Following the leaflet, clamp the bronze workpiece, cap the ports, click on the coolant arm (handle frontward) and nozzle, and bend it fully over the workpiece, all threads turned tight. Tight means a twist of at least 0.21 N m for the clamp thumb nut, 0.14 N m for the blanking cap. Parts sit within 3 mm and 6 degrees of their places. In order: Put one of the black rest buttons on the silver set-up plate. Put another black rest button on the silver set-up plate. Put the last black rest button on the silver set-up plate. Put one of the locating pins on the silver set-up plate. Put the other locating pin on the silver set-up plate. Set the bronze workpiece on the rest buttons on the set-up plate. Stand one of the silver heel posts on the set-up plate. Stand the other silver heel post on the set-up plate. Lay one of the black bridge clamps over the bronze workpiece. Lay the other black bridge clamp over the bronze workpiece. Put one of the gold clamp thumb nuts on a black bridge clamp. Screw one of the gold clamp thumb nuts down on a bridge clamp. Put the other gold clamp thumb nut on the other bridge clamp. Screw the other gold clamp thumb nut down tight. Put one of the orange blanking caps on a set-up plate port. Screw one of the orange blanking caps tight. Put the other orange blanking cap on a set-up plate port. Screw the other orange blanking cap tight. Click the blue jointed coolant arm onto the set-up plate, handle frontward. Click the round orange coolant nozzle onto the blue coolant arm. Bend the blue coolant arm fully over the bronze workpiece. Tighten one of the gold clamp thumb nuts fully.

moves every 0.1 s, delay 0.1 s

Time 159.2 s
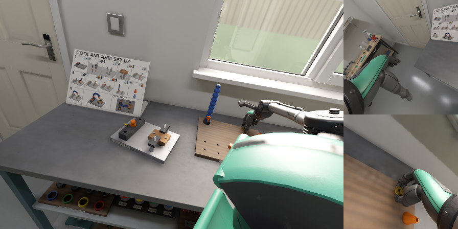C533 R616617414499600500531500595022t515526625i524563626m507562626r490540566l479539559e593545312 L411504303501600500580500440096t515512623i521394624m504394625r487393622l472396602e423512224 E447526

Rt501511498i499495499r500500497
Rr500500497l501501498
Rl500500498
Rm500494498r500500497l500500498
Rr500500497l500500498
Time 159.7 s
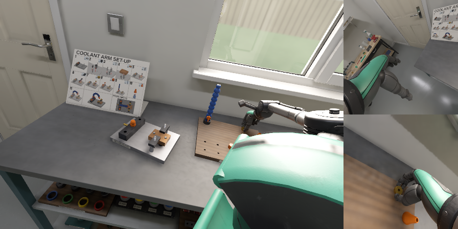C533 R616617414499600500531500595020t515528625i524564625m506562625r491540561l479540555e593545312 L411504303501600500580500440096t515512623i521394624m504394625r487393622l472396602e423512224 E447526

R500494500
R500485500t500510497r499501497l500501498
R492479496500497500500
R478478490500491500500
R466481485500486500500t500512497i499494498r500501499l500501499e517495476
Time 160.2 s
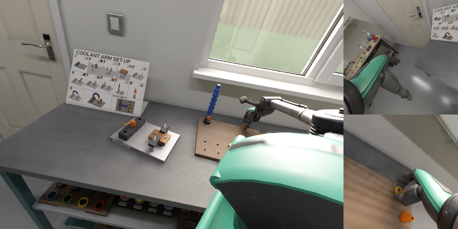C533 R614612413499600501529500596020t515528624i523564625m506562626r490541557l479541552e594543310 L411504303501600500580500440096t515512623i521394624m504394625r487393622l472396602e423512224 E447526

R460486482500483500500t500513497i499493498l500501499e515496477
R456490481500481501500t500514496m500493497r500502499e513499478
R454493480499480501500i499493498e510498481
R453493481500479501500t501514496
R453494480500479500500
